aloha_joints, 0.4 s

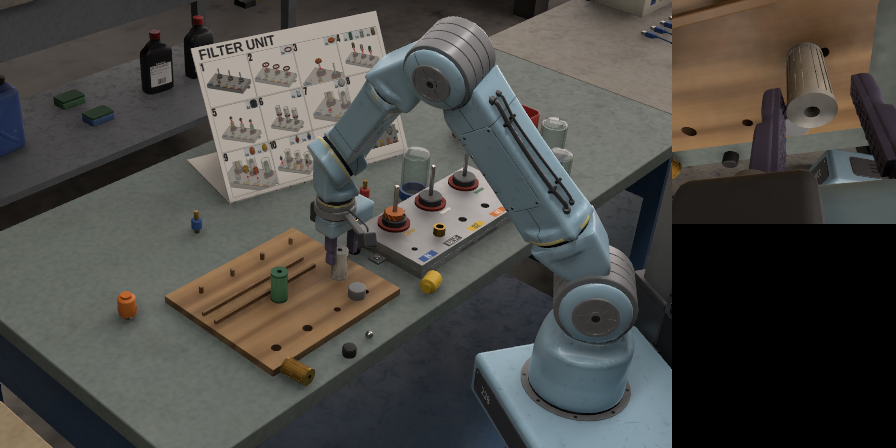R joints 27 32 -27 118 14 42 -22, 354 -330 914, 0 0 -100, -87 -50 0, 41. Torso joints 511. Base. Camera 802 1040 1918, -26 -80 -55, -96 29 4
[0.476, 0.561, -0.480, 2.051, 0.242, 0.729, -0.388, 0.57, 0.511, 0.000, 0.000, 0.000]

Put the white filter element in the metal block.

[0.497, 0.586, -0.457, 2.065, 0.279, 0.681, -0.400, 0.57, 0.511, 0.000, 0.000, 0.000]
